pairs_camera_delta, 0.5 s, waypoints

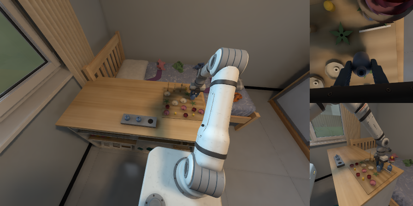R 336 -67 919, 0 61 79, 98 16 -12, 39. Base. Camera 757, 0 -61 -79

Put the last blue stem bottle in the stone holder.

position x=-160 y=+48 z=-86 rotation rx=+0.0 ry=+0.1 rz=-0.1 grip=-38
